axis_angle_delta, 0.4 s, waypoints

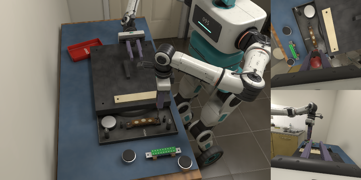R 490 -27 226, 27 96 -5, 96 -27 0, 32. L 497 213 168, 0 0 -100, -40 -92 0, 33. Base. Camera 901 807 1020, -30 -61 -74, -90 43 1

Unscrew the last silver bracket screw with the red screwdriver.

right position: 0.0 0.0 0.0; rotation: 0.87 -0.41 0.26 0.1
left position: 0.0 0.1 0.1; rotation: 0.00 0.00 -1.00 55.3; gripper: 1.8
base: 0.0 0.0 0.0
